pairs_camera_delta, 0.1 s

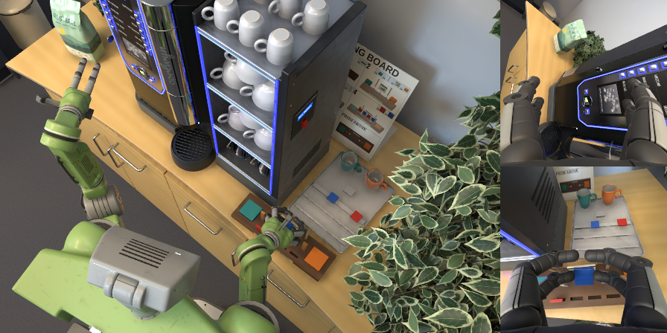R 130 163 1428, 48 -29 83, 75 63 -21, 6, tips 18 -13 127, 18 9 125, -18 21 130, -18 -21 130. L -468 -223 1300, -8 -60 80, 45 -74 -51, 126, tips 18 74 147, 18 -74 147, -18 -74 147, -18 74 147. Base. Camera 1493, -2 -45 -89

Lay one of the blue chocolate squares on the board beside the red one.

R: position x=-22 y=+18 z=+7 rotation rx=+7.0 ry=+4.7 rz=-2.5 grip=-3 thumb thumb_x=+0 thumb_y=+1 thumb_z=-1 index index_x=+0 index_y=-1 index_z=-1 middle middle_x=+0 middle_y=-16 middle_z=-8 ring ring_x=+0 ring_y=+16 ring_z=-8 | L: position x=+0 y=+0 z=+0 rotation rx=+0.1 ry=+0.0 rz=+0.0 | base forward=+0 left=+0 turn_left=+0.0
